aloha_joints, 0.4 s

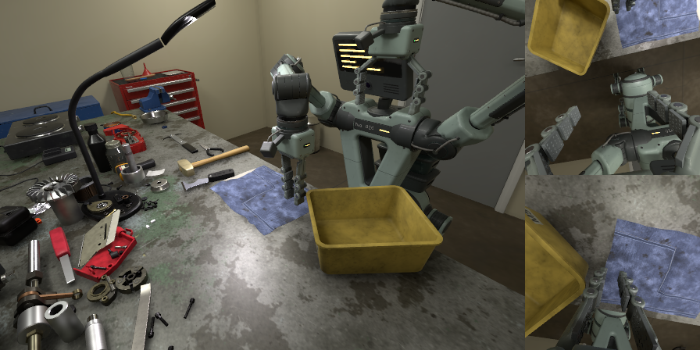R joints 128 -6 -115 54 -44 92 -127, 577 99 963, 0 0 -100, -1 -100 0, 23. L joints -18 141 65 95 -35 110 -126, 368 174 1131, 0 0 -100, 0 -100 0, 116. Torso joints 218. Camera 928 491 1316, -49 -72 -49, -80 60 -8
[-0.319, 2.461, 1.140, 1.659, -0.606, 1.922, -2.199, 1.00, 2.228, -0.102, -2.011, 0.948, -0.764, 1.601, -2.221, 0.19, 0.218]

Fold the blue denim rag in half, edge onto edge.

[-0.318, 2.461, 1.140, 1.658, -0.605, 1.923, -2.199, 1.00, 2.201, -0.087, -2.048, 1.035, -0.773, 1.509, -2.186, 0.19, 0.218]
